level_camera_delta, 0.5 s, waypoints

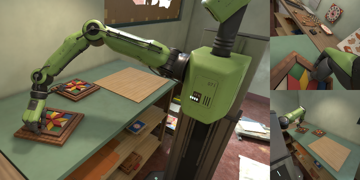R -355 528 572, 0 100 9, -15 9 -98, 6, tips 16 32 124, 16 60 126, 7 45 63, -10 43 56. Base. Camera 572, 4 47 88, 100 -9 0

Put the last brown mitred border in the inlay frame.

R501500504498500500494t500506498i501494498m500500500r500500501 B500500500
